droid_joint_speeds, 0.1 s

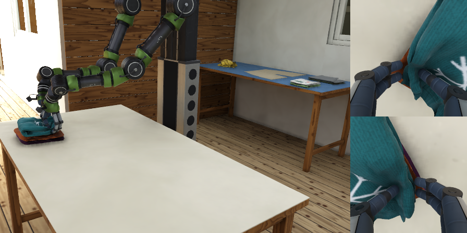R joints 6 17 77 36 -76 114, 607 -217 63, 0 0 -100, -56 -83 0, 27, tips 0 -25 145, 12 19 146, -12 19 147. L joints -24 33 52 33 -59 122, 631 -75 62, 0 0 -100, 33 -95 0, 27, tips 0 25 145, 12 -19 147, -12 -19 146. Torso joints 711. Base. Camera 1214 1415 609, -65 -70 -30, -74 67 3

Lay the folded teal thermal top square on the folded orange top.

[0.00, 0.00, 0.00, 0.00, 0.00, 0.00, 0.61, 0.000, -0.015, 0.000, 0.000, -0.013, -0.004, 0.000, -0.023, 0.006, 0.00, 0.00, 0.00, 0.00, 0.00, 0.00, 0.61, 0.000, 0.000, 0.000, 0.000, 0.009, -0.002, 0.000, 0.013, -0.003, 0.000, 0.000, 0.000, 0.00]
